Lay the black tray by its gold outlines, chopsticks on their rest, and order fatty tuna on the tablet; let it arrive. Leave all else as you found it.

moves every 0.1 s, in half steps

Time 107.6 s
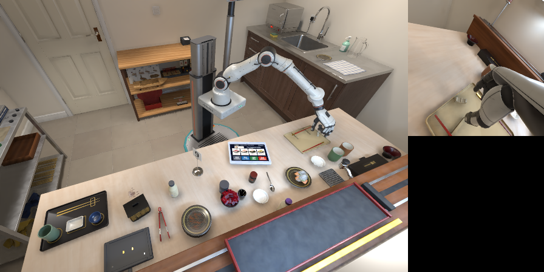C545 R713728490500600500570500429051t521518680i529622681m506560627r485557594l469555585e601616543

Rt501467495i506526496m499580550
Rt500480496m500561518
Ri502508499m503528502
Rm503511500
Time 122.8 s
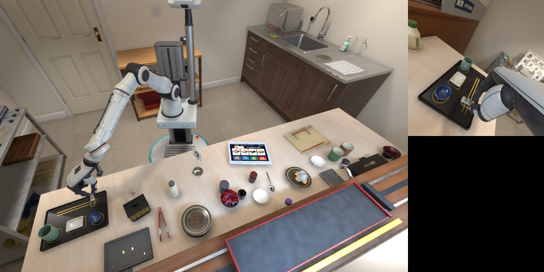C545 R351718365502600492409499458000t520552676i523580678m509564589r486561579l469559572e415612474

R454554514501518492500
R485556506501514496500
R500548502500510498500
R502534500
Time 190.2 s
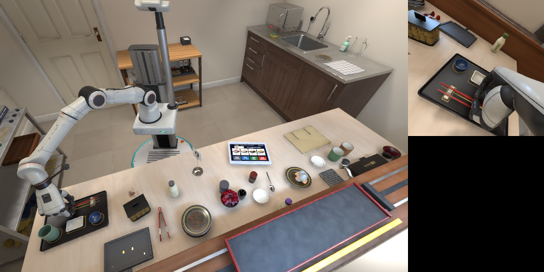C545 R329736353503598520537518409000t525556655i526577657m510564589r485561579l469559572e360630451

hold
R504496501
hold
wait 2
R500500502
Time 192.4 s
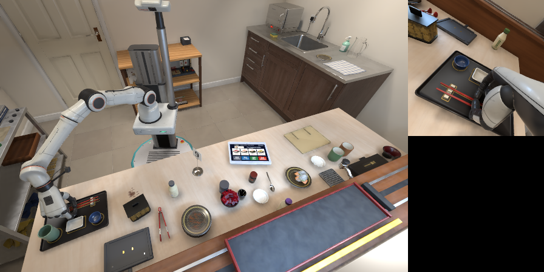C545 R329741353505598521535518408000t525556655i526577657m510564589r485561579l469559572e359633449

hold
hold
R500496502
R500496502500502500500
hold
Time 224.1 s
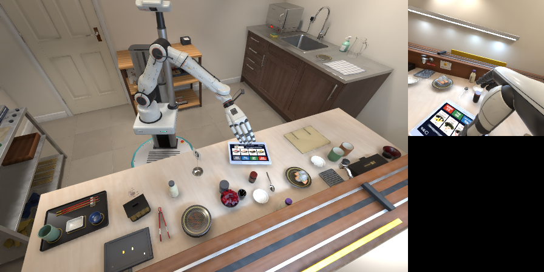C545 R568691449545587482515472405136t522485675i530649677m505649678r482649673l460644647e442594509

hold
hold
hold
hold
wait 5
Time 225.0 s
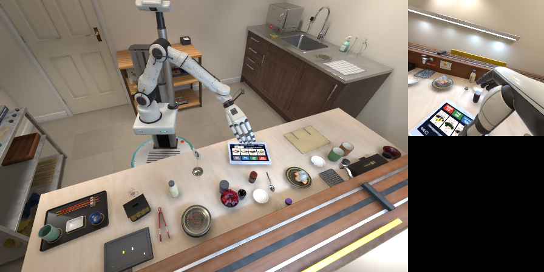C545 R568691449545587482515472405136t522485675i530649677m505649678r482649673l460644647e442594509

hold
hold
hold
hold
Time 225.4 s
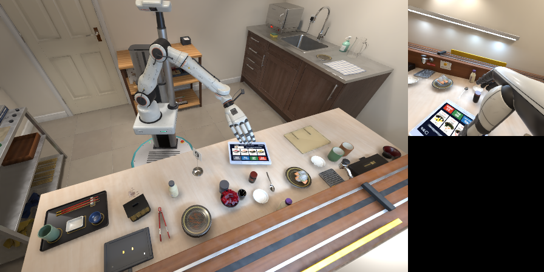C545 R568691449545587482515472405136t522485675i530649677m505649678r482649673l460644647e442594509

hold
hold
hold
hold
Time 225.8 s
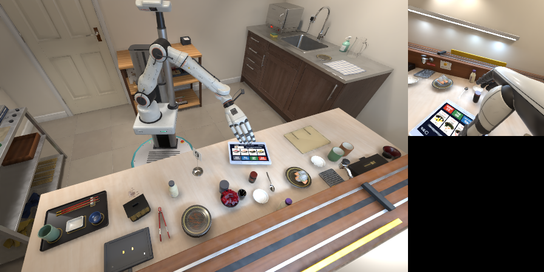C545 R568691449545587482515472405136t522485675i530649677m505649678r482649673l460644647e442594509

hold
hold
hold
hold
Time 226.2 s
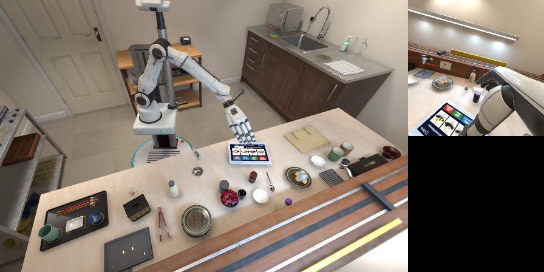C545 R568691449545587482515472405136t522485675i530649677m505649678r482649673l460644647e442594509

hold
hold
hold
hold
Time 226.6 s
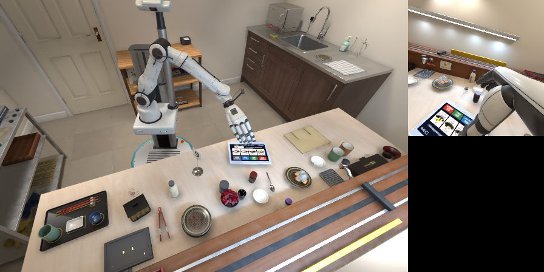C545 R568691449545587482515472405136t522485675i530649677m505649678r482649673l460644647e442594509

hold
hold
hold
hold
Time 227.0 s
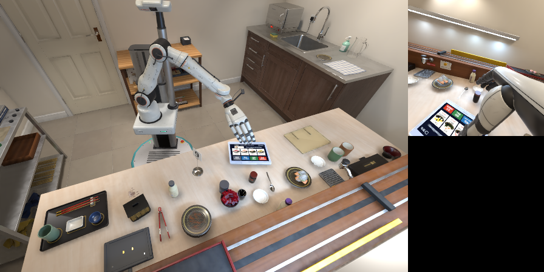C545 R568691449545587482515472405136t522485675i530649677m505649678r482649673l460644647e442594509

hold
hold
hold
hold
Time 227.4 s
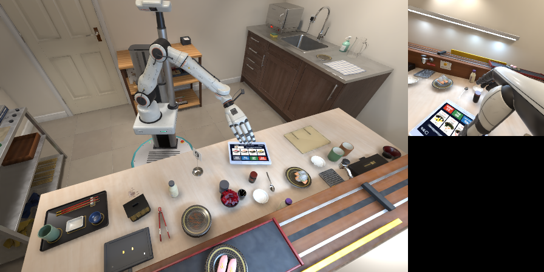C545 R568691449545587482515472405136t522485675i530649677m505649678r482649673l460644647e442594509

hold
hold
hold
hold
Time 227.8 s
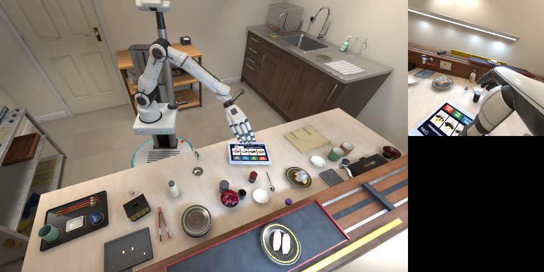C545 R568691449545587482515472405136t522485675i530649677m505649678r482649673l460644647e442594509

hold
hold
hold
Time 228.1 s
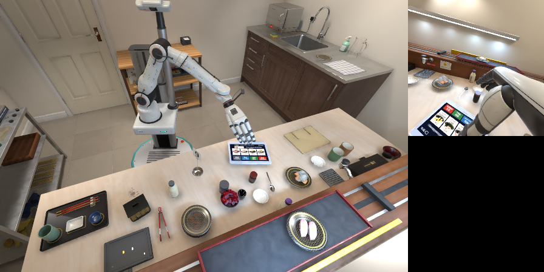C545 R568691449545587482515472405136t522485675i530649677m505649678r482649673l460644647e442594509

hold
hold
hold
hold
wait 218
done
